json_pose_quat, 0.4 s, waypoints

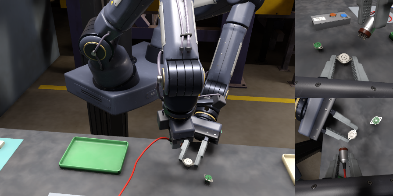R 410 -281 950, -19 25 -95, 74 -60 -31, 20. L 436 -239 867, 19 -85 -50, -98 -22 1, 33. Camera 701 -742 1405, -54 66 -52, 77 64 0
{"right": {"position": [0.410, -0.281, 0.950], "rotation": [0.156, -0.894, -0.418, 0.035], "gripper": 0.020}, "left": {"position": [0.436, -0.239, 0.867], "rotation": [0.315, 0.677, -0.539, 0.390], "gripper": 0.033}}

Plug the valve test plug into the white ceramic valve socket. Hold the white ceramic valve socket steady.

{"right": {"position": [0.429, -0.263, 0.948], "rotation": [0.090, -0.939, -0.273, 0.187], "gripper": 0.000}, "left": {"position": [0.436, -0.239, 0.868], "gripper": 0.023}}
